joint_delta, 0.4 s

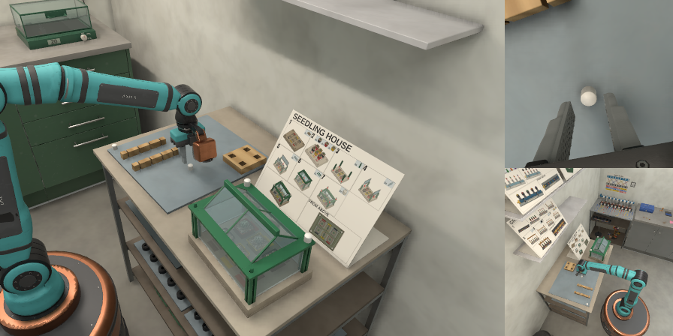R joints 14 1 110 0 69 87, 631 -142 57, 0 -1 -100, 98 -19 0, 32. Base. Camera -60 -1062 865, 60 54 -60, 69 -72 4

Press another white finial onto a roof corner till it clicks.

R503503509506488495504 B500500500
